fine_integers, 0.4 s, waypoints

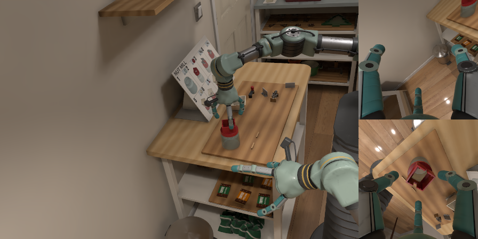R 602 29 162, 0 0 -100, 45 -89 0, 93, tips 0 -54 147, 47 27 147, -47 28 146. L 362 433 282, 84 -13 -52, -21 -97 -9, 142, tips 0 82 147, 71 -41 147, -71 -41 147. Base. Camera 148 1037 986, 46 -67 -58, -87 -45 -18
60173,2908,16210,30548,7252,-40,9253,0,-5401,14690,4744,2661,14672,-4689,2755,14634,36215,43289,28199,26990,-3580,15228,14210,0,8202,14657,7111,-4103,14652,-7107,-4106,14653,0,0,0

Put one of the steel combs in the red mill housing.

59012,-1192,17149,29413,10937,-74,6793,0,-4181,14696,3645,2161,14672,-3589,2055,14634,36201,43281,28185,26989,-3585,15244,14210,0,8202,14656,7111,-4104,14652,-7109,-4107,14652,10,-10,1
